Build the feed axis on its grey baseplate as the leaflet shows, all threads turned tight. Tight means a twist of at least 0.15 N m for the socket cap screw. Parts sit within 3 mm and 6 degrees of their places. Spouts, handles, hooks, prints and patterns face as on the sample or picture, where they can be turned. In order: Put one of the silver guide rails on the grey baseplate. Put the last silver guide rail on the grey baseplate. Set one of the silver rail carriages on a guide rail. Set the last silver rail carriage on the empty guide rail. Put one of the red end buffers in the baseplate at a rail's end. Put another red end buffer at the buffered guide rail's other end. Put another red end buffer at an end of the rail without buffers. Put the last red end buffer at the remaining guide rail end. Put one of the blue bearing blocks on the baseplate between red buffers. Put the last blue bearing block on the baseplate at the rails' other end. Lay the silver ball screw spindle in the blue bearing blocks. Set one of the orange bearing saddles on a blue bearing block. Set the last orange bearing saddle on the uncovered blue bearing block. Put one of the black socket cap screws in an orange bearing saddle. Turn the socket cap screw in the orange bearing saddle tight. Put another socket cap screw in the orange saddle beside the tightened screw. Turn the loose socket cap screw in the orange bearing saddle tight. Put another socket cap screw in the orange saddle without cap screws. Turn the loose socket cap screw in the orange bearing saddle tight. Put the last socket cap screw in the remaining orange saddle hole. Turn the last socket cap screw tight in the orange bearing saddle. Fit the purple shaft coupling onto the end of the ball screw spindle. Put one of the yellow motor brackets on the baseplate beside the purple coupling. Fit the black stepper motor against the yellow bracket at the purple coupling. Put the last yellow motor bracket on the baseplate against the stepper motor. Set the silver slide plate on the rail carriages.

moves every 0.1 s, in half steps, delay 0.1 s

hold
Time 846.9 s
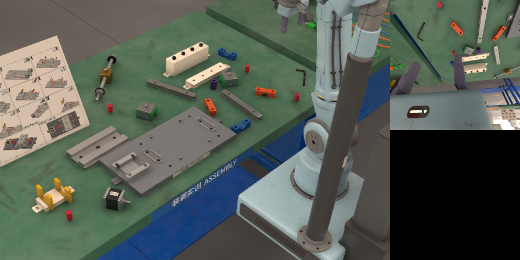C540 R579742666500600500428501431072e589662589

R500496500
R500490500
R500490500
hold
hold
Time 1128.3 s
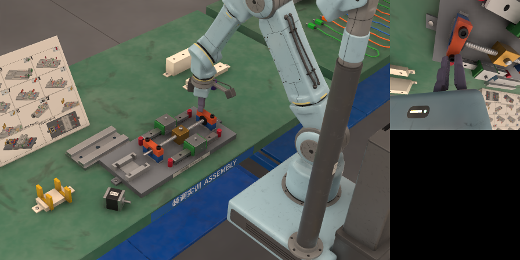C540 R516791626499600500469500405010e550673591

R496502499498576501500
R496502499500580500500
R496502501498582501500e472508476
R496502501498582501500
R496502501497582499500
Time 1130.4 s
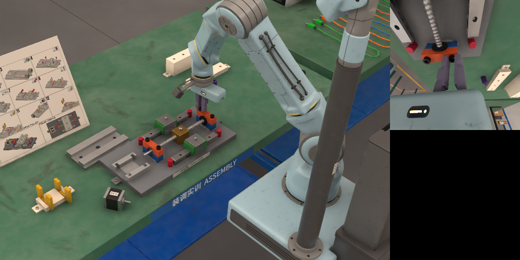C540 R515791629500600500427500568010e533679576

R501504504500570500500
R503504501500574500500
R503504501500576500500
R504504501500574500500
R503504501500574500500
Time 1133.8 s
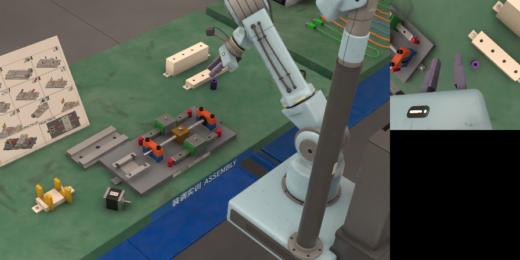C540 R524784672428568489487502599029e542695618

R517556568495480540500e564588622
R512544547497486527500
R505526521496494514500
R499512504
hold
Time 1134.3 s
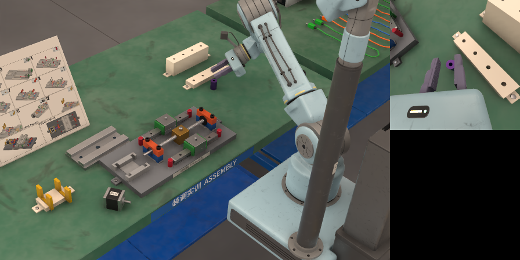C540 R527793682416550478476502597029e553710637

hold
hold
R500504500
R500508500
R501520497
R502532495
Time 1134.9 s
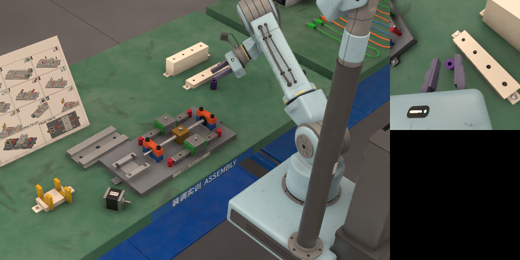C540 R527794682416550478476502597029e553711638

R503536497
R501534497
R501524497
R501512497
R501506497
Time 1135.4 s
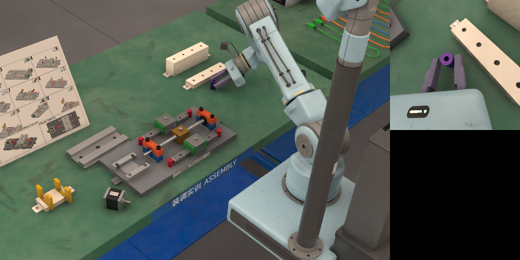C540 R527803681416550478476502597029e552716640

hold
hold
R500500500502500499471
hold
hold
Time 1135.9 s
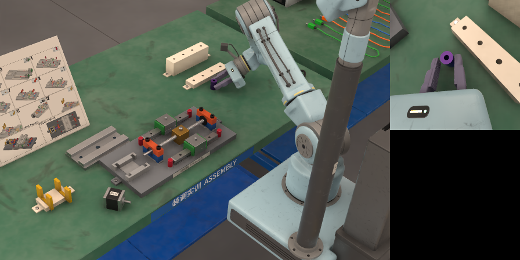C540 R528804681416551479476501597022e552716640

hold
hold
hold
hold
hold
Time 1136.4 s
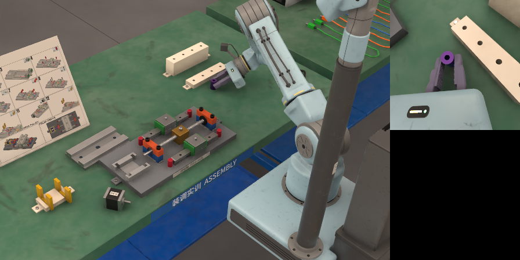C540 R528804681416551479476501597020e552716640

R497492499
R494482494501498497500
R484460472504496488500
R472436448505492479500
R457424424507490470500e438414395
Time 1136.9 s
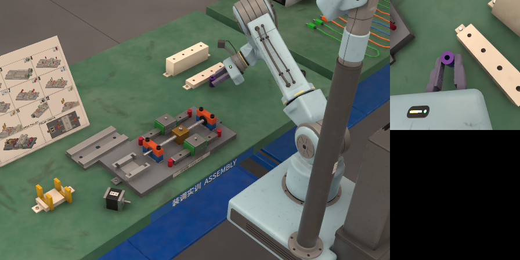C540 R524795675422558478473501596020e547706632

R451426413509488465500e440412375
R445434403512486462500e469402369
R445448396515486459500e501402375
R444470394515486459500e514420387
R442490393517484458500e513442402
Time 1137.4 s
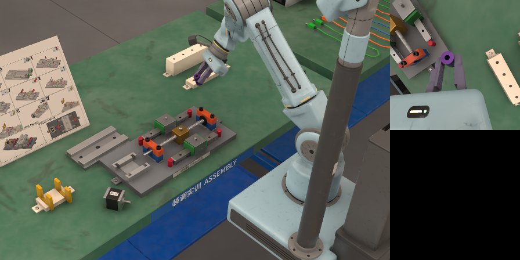C540 R509779648451585479462501592020e541681598

R443502397519484457500e507458415
R443502397520486459500e498470422
R442502395522486461500e488482424
R443502397522486461500e479494427
R442502400522486461500e471504430
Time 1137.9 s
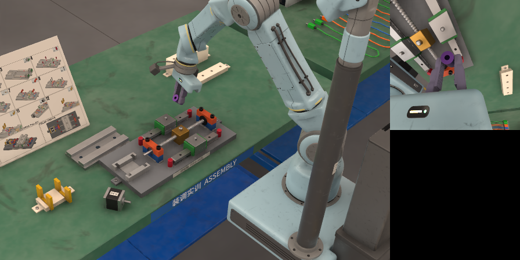C540 R493780619489599494448500585020e540674576

R444500405524488464500e464512434
R445500403525486464500e454522423
R441500398527486463500
R442510401528486465500
R443522403529486467500
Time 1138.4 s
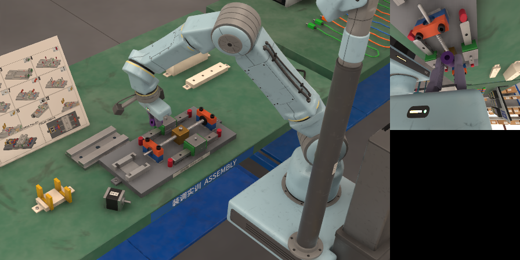C540 R478780592521596519437499577020e527682553

R448544412526488470500
R459566430519490476500
R475570458512494487500
R490558482507496495500
R499536498
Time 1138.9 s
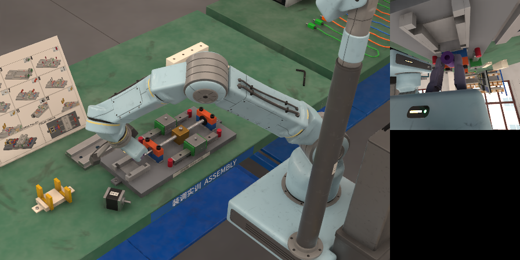C540 R469795576536586536431499572020e513699538

R503516503498500501500
R504504505
R504500505
hold
hold
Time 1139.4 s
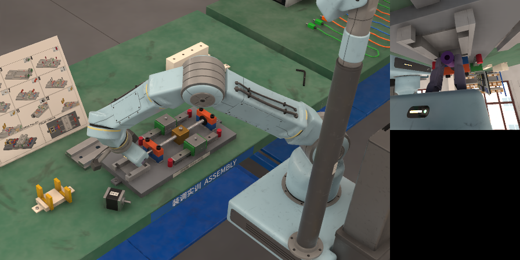C540 R469798576536586536430499572020e512702538

hold
R501500502
R504498505
R505498509
R507498508
R509500507
R509500507
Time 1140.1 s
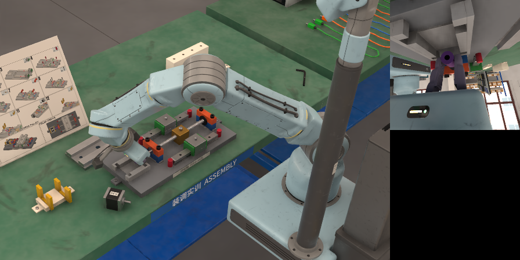C540 R470798578535586536430499572020e512701538

R507500508
R507500508
R509500507
R510500509
R510500509
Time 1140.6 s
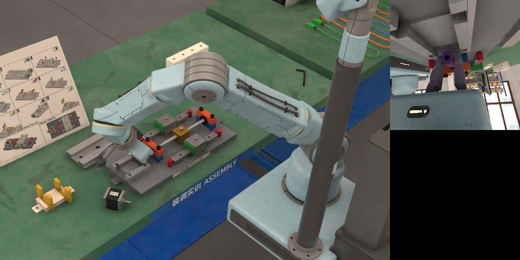C540 R472798580535586536430499572020e513700539

R510500509
R507500508
hold
hold
R503500501499500498510
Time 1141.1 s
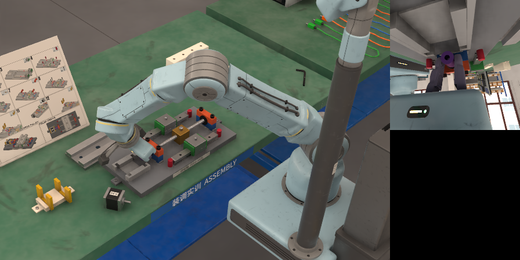C540 R474797581535586536430499572020e513699540

R503502501499500498508
hold
hold
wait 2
R500500500
R499496503
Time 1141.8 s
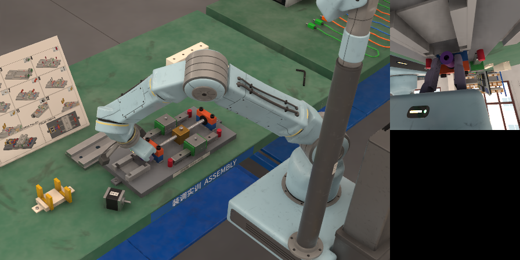C540 R474798582536586536430499572029e513699540

R498480501
R493464498499500503540
R472462486496500506540
R446470472491500510540
R417486457484500514535
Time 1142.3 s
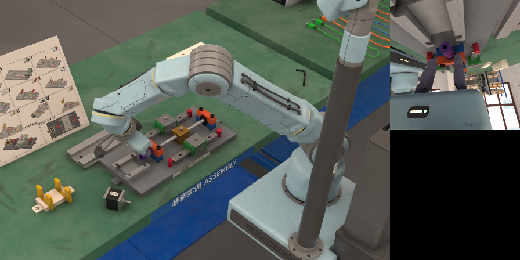C540 R470791580533588534430499572042e515696541

R394496444479498520500
R384504441480498522500
R382504440478500522500
R381504438476500523500
R383502439478498522500
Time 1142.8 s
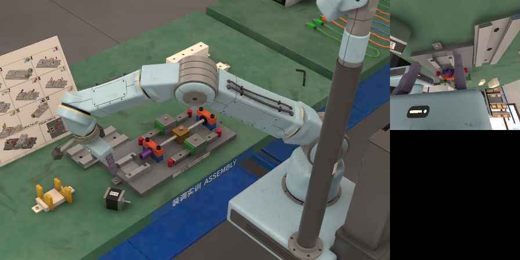C540 R437790562514598513430500572071e505709545

R394502444480498522500
R410502453483498519500
R439504470488500513500
R467508484494500508500
R487506494
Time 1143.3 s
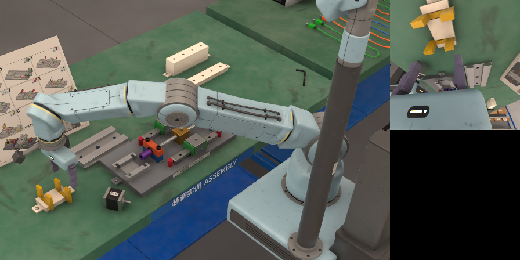C540 R417791552500600500430500571071e497727549

R497502497
hold
hold
R500504500
R500510500
R500520500
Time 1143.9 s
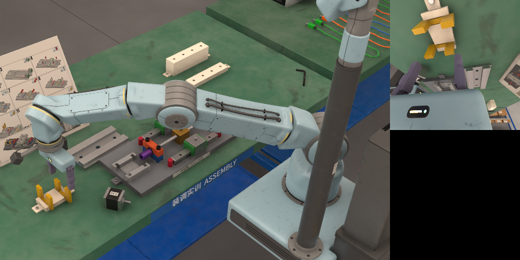C540 R416792551500600500430500571071e497727549

R497530499
R499536498
R502534499
R502522499
R501512497
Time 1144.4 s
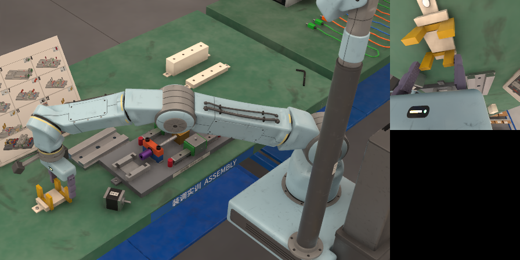C540 R416800551500600500430500571071e496730548

hold
hold
R500500500500500500460
R500500500500500500460
R500500500500500500460
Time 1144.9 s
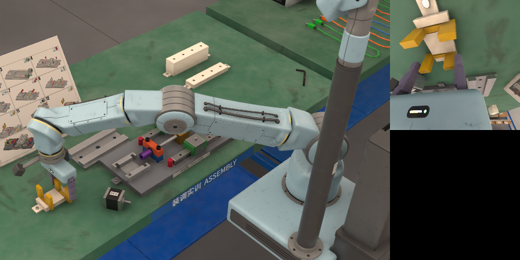C540 R416801551500600500430500571068e496730548

R500500500500498500460
R500500500500500500490
R500500500500500500490
R500500500500500500490
hold
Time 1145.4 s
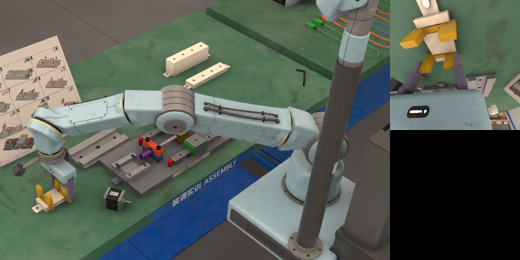C540 R416801550500600500429500571063e496730548

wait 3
R500492500
R503480501
R516458509
R533444520
R553452530500502500500
R566470538
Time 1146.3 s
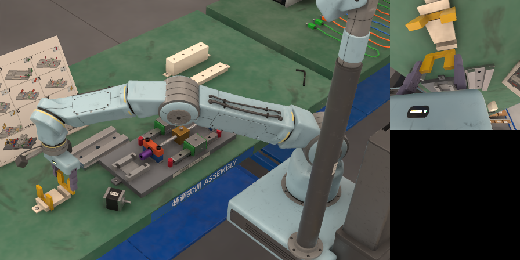C540 R420792553499600500429499571063e500721548

R577480545
R587490555499502498500
R597498559
R605500563499502498500
R607498564e557434537
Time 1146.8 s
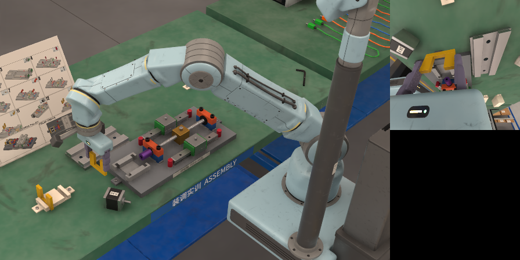C540 R445788568499600500431499572063e516693553

R596502558500502500500
R580506548
R548514528499502498500
R519520512
R506516504
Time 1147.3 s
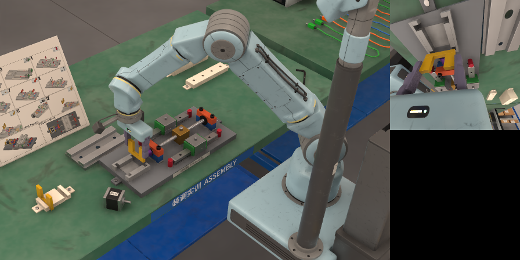C540 R465789580499600500432499573063e524684560

hold
hold
hold
R500502500
R500506500
R500510500
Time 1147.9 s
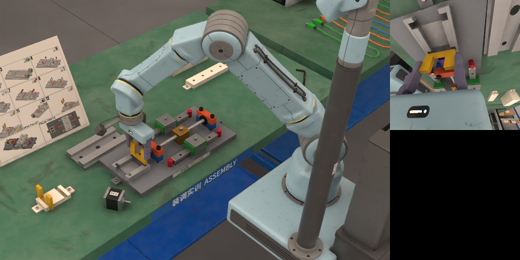C540 R466791581500600500432500573063e524685560

R500510500
R500510500
R500508500
R500508500
R500508500
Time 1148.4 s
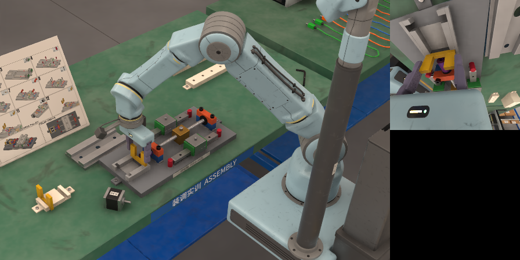C540 R466794581500600500432500573063e522687560

R500510500
R500508500
R500508500
R500508500
R500508500
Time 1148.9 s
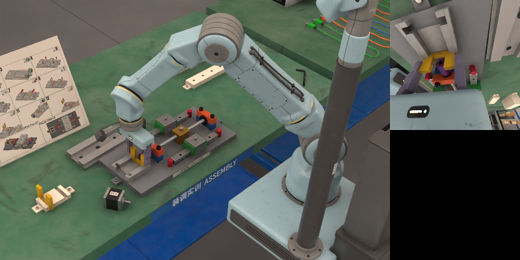C540 R466797581500600500432500573063e521688561

hold
hold
R500500500
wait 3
R500500500500500500510
R500500500500500500508
hold
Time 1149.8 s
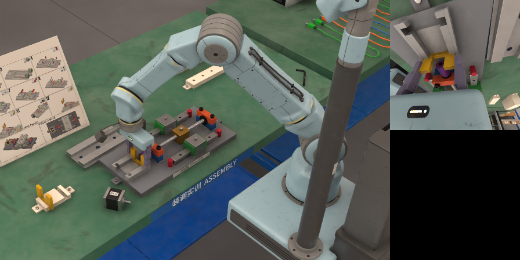C540 R466797581500600500432500573070e521688561

hold
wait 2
R498500501
R496496501
R499480503
R500462500500498500500
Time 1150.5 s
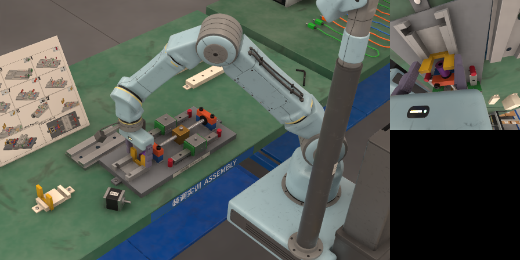C540 R465796581500600500432500573071e522687560

R498448488500486500500
R494446477500470500478
R491460461500450500500
R491482450500436500500
R489494443500426500500
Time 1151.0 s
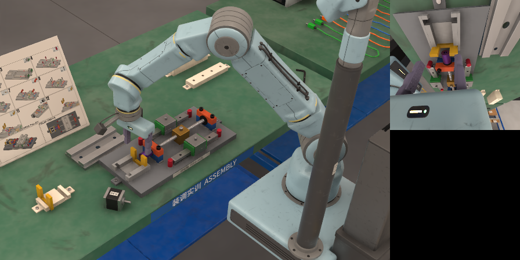C540 R464784575500600500413500550051e527682559

R489498443500426500500
R486500441500424500500
R488502441500424500500
R487500439500424500500
R488500441500424500500
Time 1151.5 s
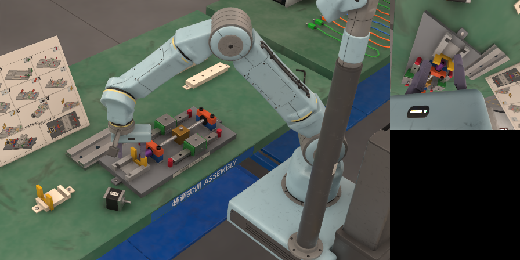C540 R461784560500600500401500487049e527682558

R487500443500426500500
R486500441500424500500
R488504441500424500500
R488510441500424500500
R489526449500432500500
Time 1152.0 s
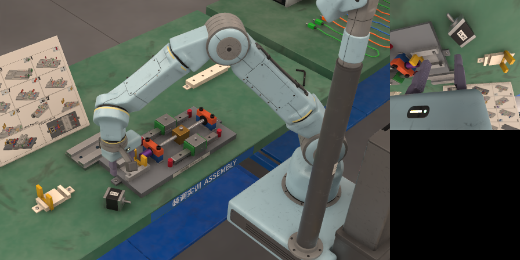C540 R457784542500600499441500420049e523686556

R491542456500442500500
R495540472500464500500
R499526485498484501500
R501512496
R500504500501500502500
